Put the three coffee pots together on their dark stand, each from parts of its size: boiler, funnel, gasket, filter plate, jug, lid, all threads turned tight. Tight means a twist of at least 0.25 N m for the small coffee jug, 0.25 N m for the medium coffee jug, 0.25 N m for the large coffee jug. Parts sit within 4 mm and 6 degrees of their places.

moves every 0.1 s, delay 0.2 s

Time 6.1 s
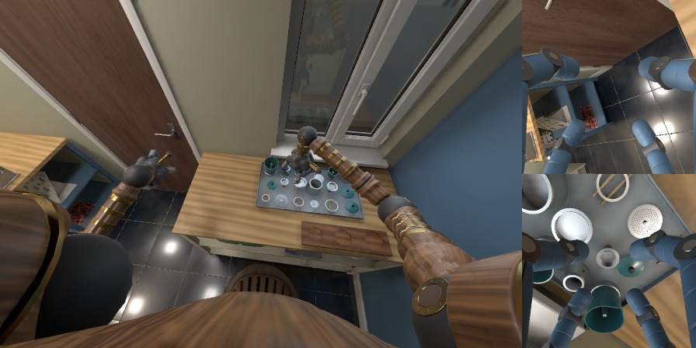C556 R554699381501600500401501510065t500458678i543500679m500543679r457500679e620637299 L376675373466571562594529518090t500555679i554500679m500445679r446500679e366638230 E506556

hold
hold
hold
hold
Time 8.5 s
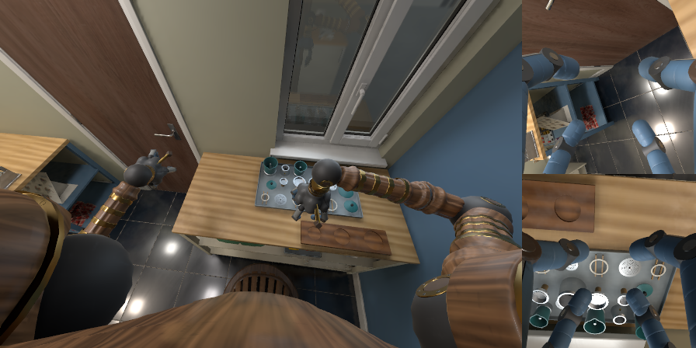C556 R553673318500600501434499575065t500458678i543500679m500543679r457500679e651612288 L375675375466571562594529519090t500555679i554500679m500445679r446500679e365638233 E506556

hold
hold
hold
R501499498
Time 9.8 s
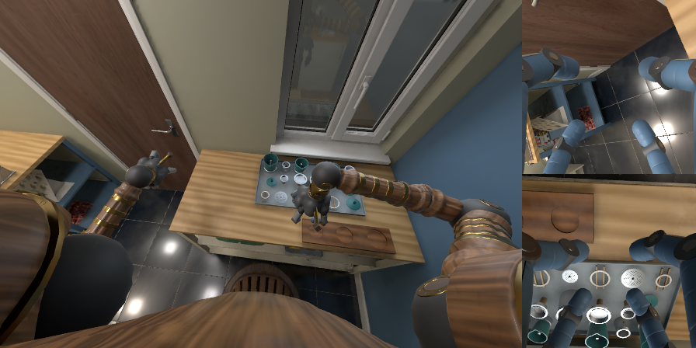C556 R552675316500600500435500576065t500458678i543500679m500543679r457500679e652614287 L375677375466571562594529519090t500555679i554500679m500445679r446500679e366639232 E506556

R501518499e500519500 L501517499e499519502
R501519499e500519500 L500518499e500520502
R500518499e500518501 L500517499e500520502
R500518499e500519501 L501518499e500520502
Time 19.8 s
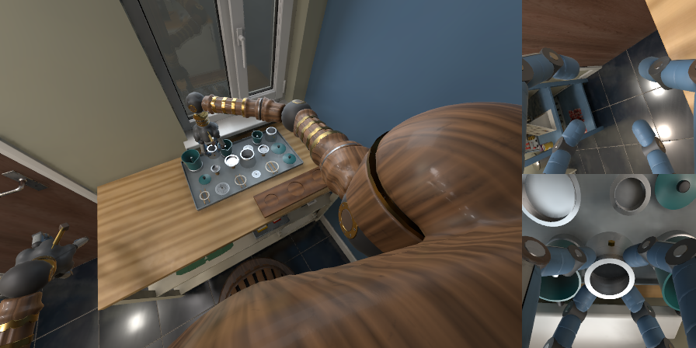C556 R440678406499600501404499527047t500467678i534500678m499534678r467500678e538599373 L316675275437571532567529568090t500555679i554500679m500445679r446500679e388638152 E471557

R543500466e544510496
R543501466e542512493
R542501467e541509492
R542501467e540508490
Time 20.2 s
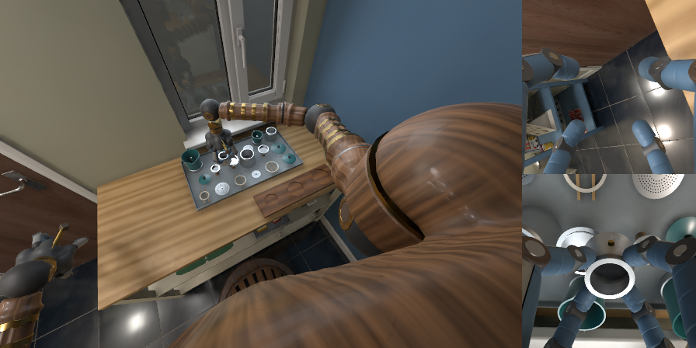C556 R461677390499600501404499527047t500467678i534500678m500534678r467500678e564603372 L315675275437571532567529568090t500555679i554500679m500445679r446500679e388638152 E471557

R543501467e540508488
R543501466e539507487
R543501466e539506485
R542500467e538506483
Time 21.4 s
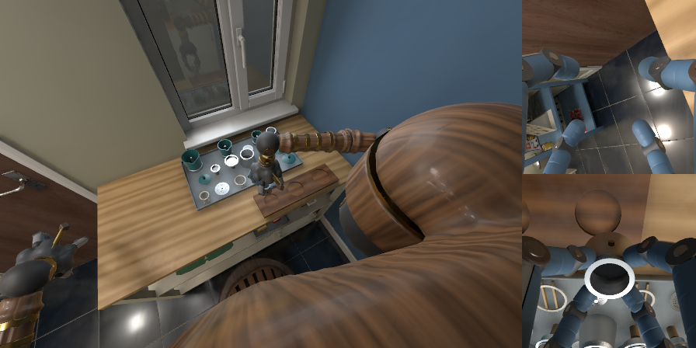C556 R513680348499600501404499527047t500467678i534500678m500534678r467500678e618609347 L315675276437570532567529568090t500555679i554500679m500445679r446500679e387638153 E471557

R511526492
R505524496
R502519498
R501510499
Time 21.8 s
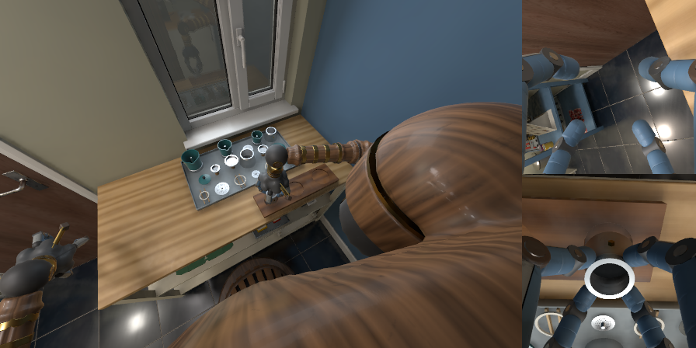C556 R519690344500600500404500527047t500467678i534500678m500534678r467500678e623611342 L315675276437571532567529568090t500555679i554500679m500445679r446500679e387638153 E471557

hold
hold
R500500500496500498500
R500501501493500496500
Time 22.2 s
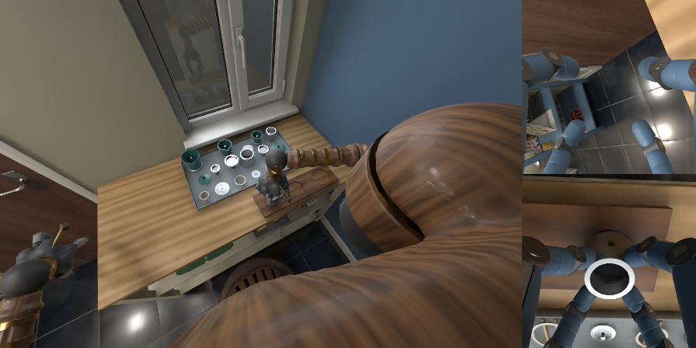C556 R519694344500600500404500527047t500467678i534500678m500534678r467500678e623613340 L315675276437571532567529568090t500555679i554500679m500445679r446500679e387638153 E471557

R499502502492500495500
R499502502493500496500
R499501502
R499501502
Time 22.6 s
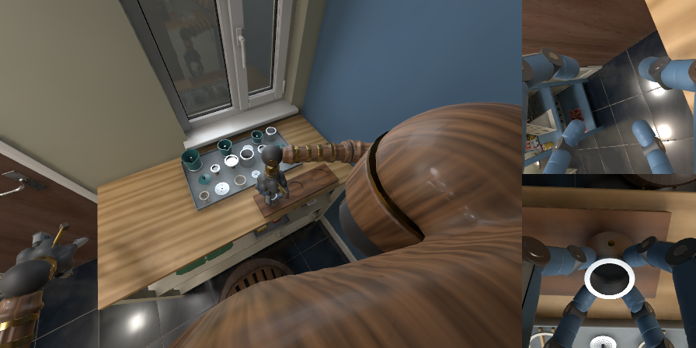C556 R519695344506599489404509527047t500467678i534500678m500534678r467500678e618613344 L315675276437571532567529568090t500555679i554500679m500445679r446500679e387638153 E471557

R498501503
R498501503501500500500
R500501501503500501500
R502502498505500503500i479499490r519502491
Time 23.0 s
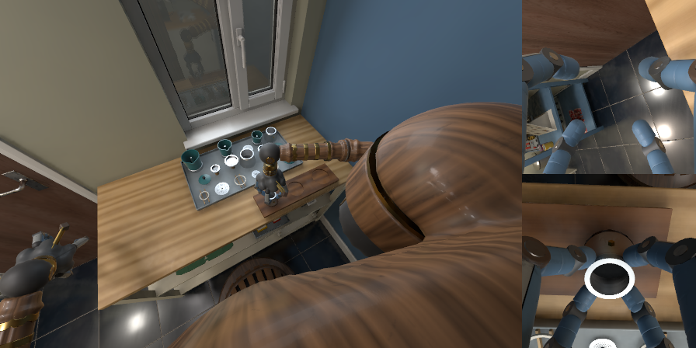C556 R518696346507599489404509526047t500467678i534500678m500534678r467500678e616613346 L315675276437570532567529568090t500555679i554500679m500445679r446500679e387638153 E471557

R503502496506500504500
R503502495506500503500
R503502495505500503500
R503502495504500503500
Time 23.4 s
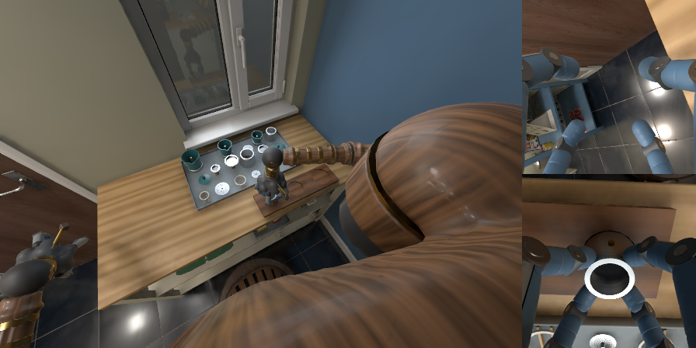C556 R518697345502600497404503527047t500467678i534500678m500534678r467500678e620614342 L315675276437570532567529568090t500555679i554500679m500445679r446500679e387638153 E471557

hold
R501500498
hold
hold
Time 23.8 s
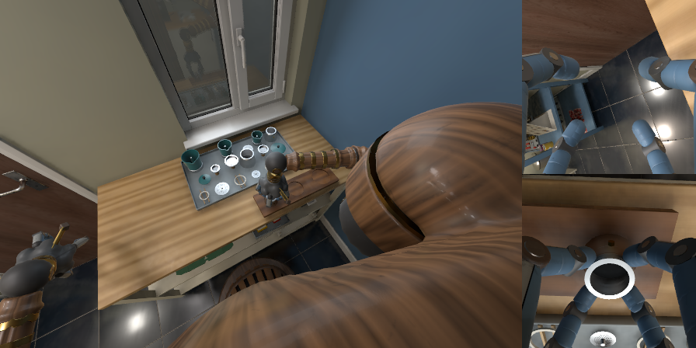C556 R519698344500600500404499527047t500467678i534500678m500534678r467500678e622614339 L315675276437571532567529568090t500555679i554500679m500445679r446500679e387638153 E471557

Rt500510496i484499493m500484493r514501494
Rt500503499i494500498m500494498r505500498
Rt500499500i501500500m500501500r499500500
Rt500499500r499500500
Rt500498500i502500500m500502500r499500500
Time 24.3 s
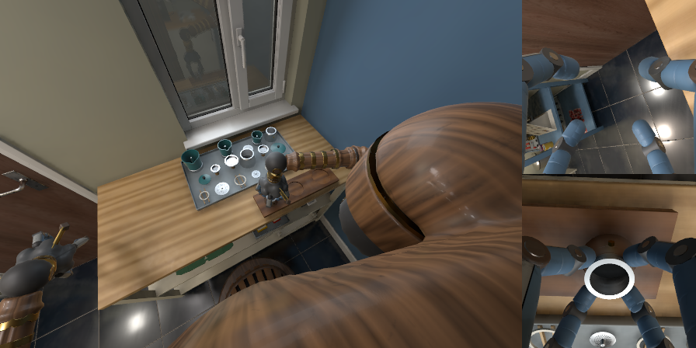C556 R519698344500600500404500527049t500466678i534500678m499535678r466500678e622614339 L315675276437571532567529568090t500555679i554500679m500445679r446500679e387638153 E471557

Rt500498500i502500500m500502500r498500500
Rt500494500i506500500m500506500r494500500
Rt500494500i506500500r493500500
Rt500495500
hold
Rm501501500
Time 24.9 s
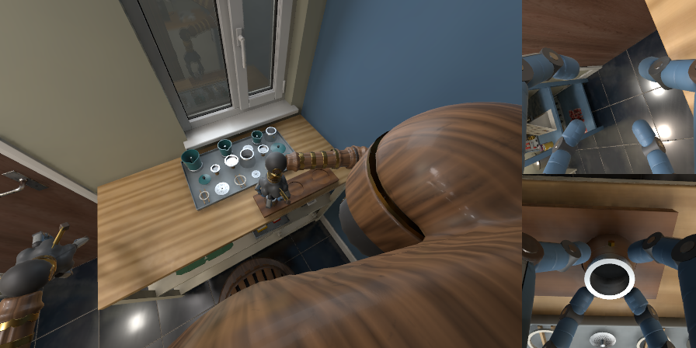C556 R519698344500600500404500527062t500459678i541500678m499541678r460500678e622614339 L315675276437571532567529568090t500555679i554500679m500445679r446500679e387638153 E471557

hold
hold
Rt500499500
hold
R500500499
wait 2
R501500500
hold
R501498499t500501500i498500500m500498500r502500500
R500488499
R498478501t500506498i491500497m500491497r509500497
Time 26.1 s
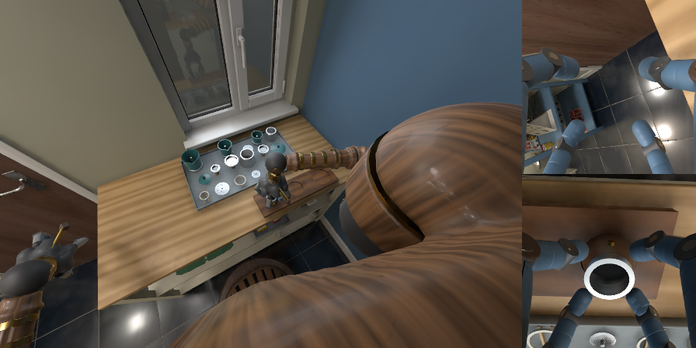C556 R519698344500600500404500527065t500457678i542500678m500542679r458500678e622614339 L315675276437571532567529568090t500555679i554500679m500445679r446500679e387638153 E471557

R492475504t500502500i499500500m500499500r501500500
R485476508t500504499i494500498m500494498r506500498
R474484514t500498502i503500502m500503502r497500502
R465493520t500501500i497500500m500497500r503500500
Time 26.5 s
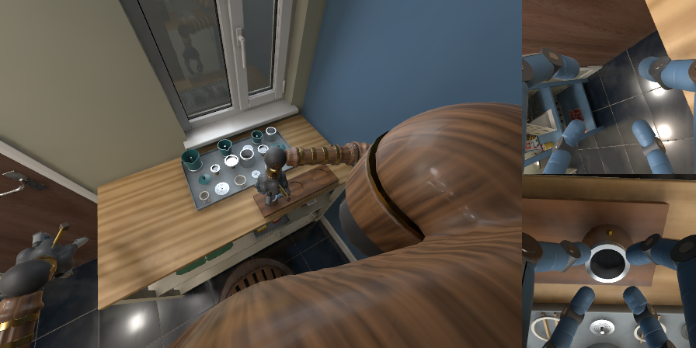C556 R517690345500600500404499527056t500461677i537500677m500537677r463500677e621612342 L315675276437570532567529568090t500555679i554500679m500445679r446500679e387638153 E471557

R458498524t500506498i491500497m500491497r509500497
R455500525t500500501i502500501m500502501r498500501e454503527
R455501525
R455501525t500496502
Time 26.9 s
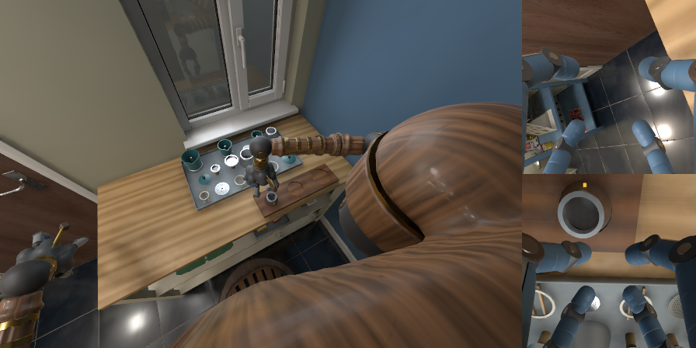C556 R500686355500600500404500527049t500464677i532500676m500532676r468500676e601614356 L315675276437571532567529568090t500555679i554500679m500445679r446500679e387638153 E471557

R455501525
R455500525
R455500526m500501500e454495516
R455501526e454493514
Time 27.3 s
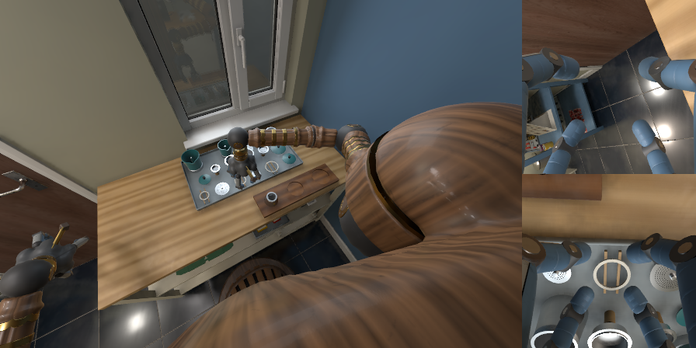C556 R479687366501600499404501527059t500461679i539500679m500539679r461500679e581615364 L315675275437571532567529568090t500555679i554500679m500445679r446500679e387638153 E471557

R455501526e454494511
R456501526e454493509
R458500526
R461500524
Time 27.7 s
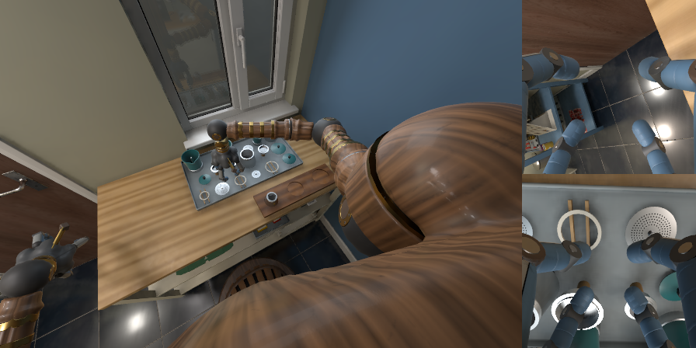C556 R459687378501600499404501527059t500461679i539500679m500539679r461500679e560611369 L315675275437571532567529568090t500555679i554500679m500445679r446500679e388638153 E471557

R470500518
R481500512
R492499507
hold
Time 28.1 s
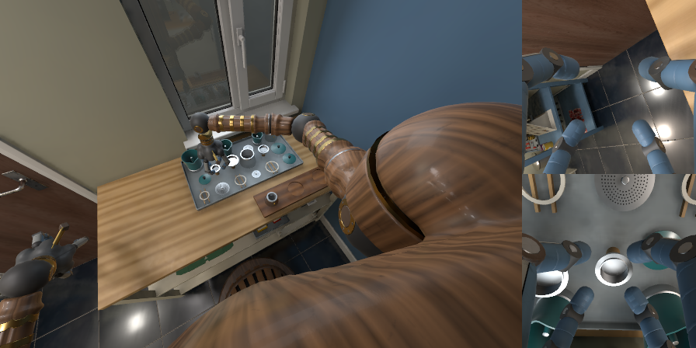C556 R443687387501600499404501527060t500461679i539500679m500540679r461500679e545609370 L316675275437571532567529568090t500555679i554500679m500445679r446500679e388638153 E471557

hold
hold
hold
hold
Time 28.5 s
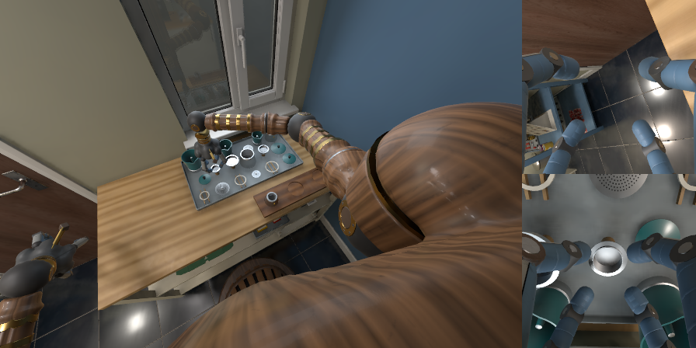C556 R441687388500600500404500527060t500461679i539500679m500540679r461500679e544609370 L316675275437571532567529568090t500555679i554500679m500445679r446500679e388638153 E471557

R502508500
R503516501
R503519500e496505497
R502518500
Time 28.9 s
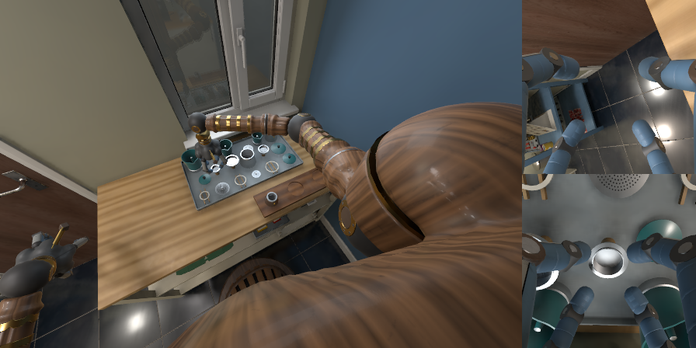C556 R442690388500600500404500527060t500461679i539500679m500540679r461500679e545610370 L316675275437571532567529568090t500555679i554500679m500445679r446500679e388638153 E471557

R501517500
R501515499
R501508499
hold
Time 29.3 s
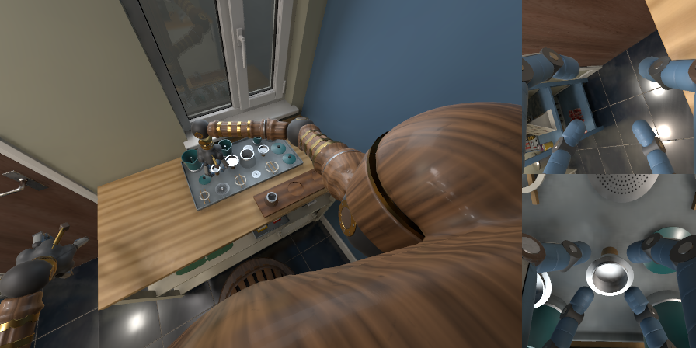C556 R442698388500600500404500527060t500461679i539500679m500540679r461500679e544613368 L316675275437571532567529568090t500555679i554500679m500445679r446500679e388638153 E471557

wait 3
Rt500503500i497500500m500497500r503500500
Rt500506500i495500500m500495500r505500500
Ri495500500m500495500r505500500
Rt500506500i495500500m500495500r505500500
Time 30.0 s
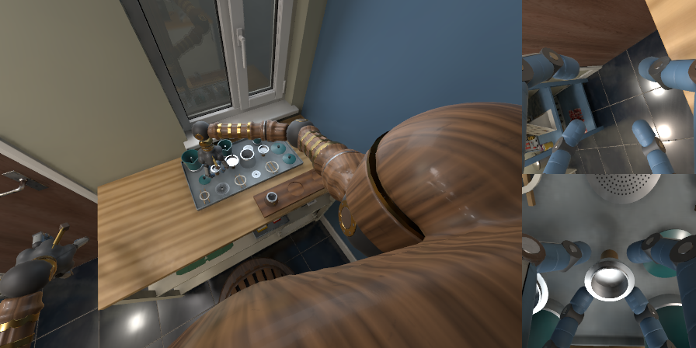C556 R442700388500600500404500527057t500462679i538500679m500538679r462500679e544614368 L316675275437571532567529568090t500555679i554500679m500445679r446500679e388638153 E471557

Rt500504500i495500500m500495500r505500500
Rt500502499i498500499m500498499r502500499
Rt500502499i498500499m500498499r502500499
Ri498500499m500498499r502500499
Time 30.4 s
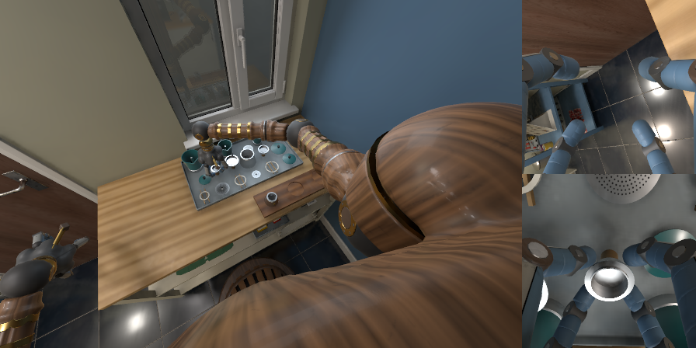C556 R442700388500600500404500527045t500468679i533500679m500533679r467500679e544614368 L316675275437571532567529568090t500555679i554500679m500445679r446500679e388638153 E471557

hold
Rr501500500
hold
hold
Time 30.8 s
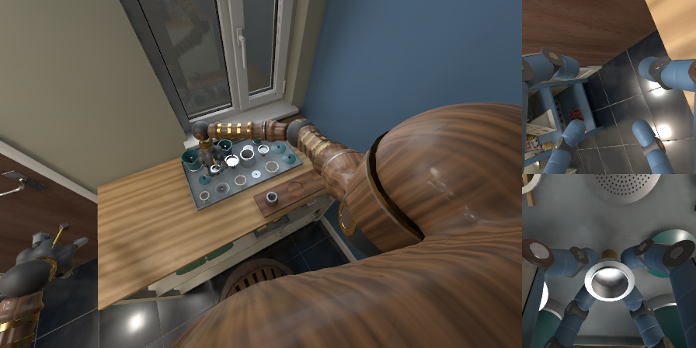C556 R442700388500600500404500527041t500470678i530500678m500531678r470500678e544614368 L316675275437571532567529568090t500555679i554500679m500445679r446500679e388638153 E471557

R501488500
R502476499
R504467498e503485508
R508464496
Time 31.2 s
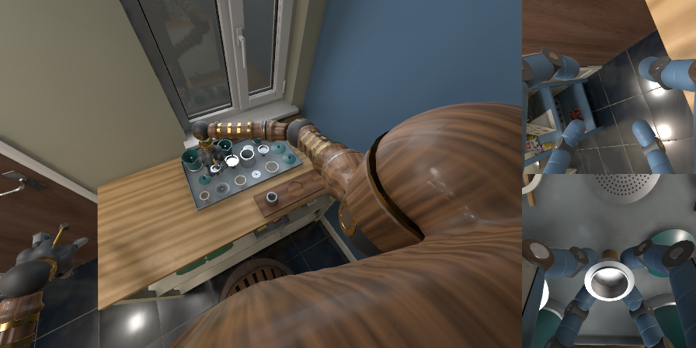C556 R442696388500600500404500527041t500470678i530500678m500531678r470500678e544612368 L316675275437571532567529568090t500555679i554500679m500445679r446500679e388638153 E471557

R516469492
R525480486
R535489481
R543495477e539505496
